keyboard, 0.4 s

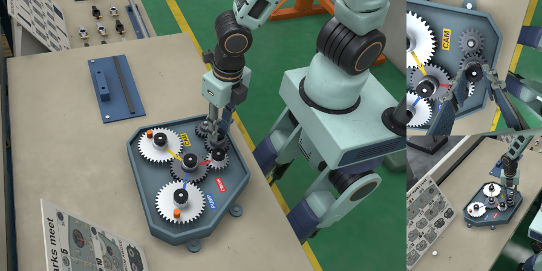R 90 727 653, 0 100 0, 71 -1 70, 31. Base. Camera 828, 5 75 65, 100 -7 0

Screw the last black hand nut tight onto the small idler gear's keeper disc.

> z15
